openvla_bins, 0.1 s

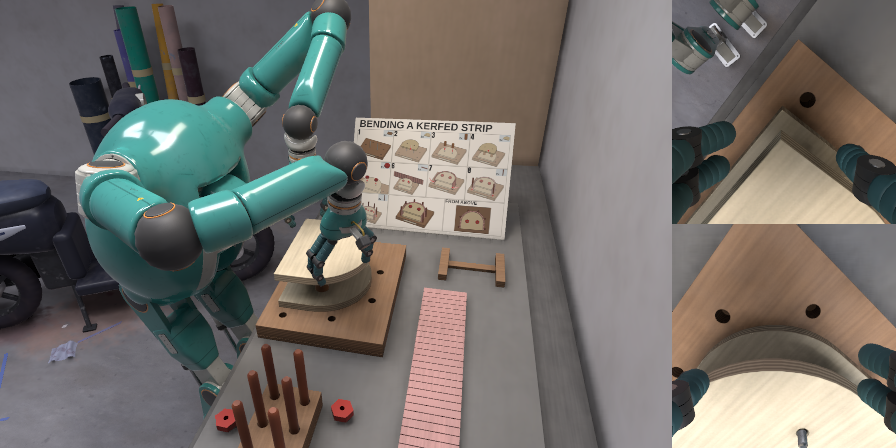R 13 82 936, -1 78 63, -86 31 -40, 90, tips 0 -54 146, 12 52 147, -12 53 147. L -68 -21 1142, 4 82 57, 93 -24 28, 62, tips 0 40 146, 12 -37 147, -12 -41 147. Base. Camera 739, -6 -84 -53

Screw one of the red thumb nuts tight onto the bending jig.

128 128 128 128 128 128 182 128 128 128 128 128 128 128 128 128 127 122 126 128 128 128 125 128 128 128 128 128 128 128 128 128 128 128 128
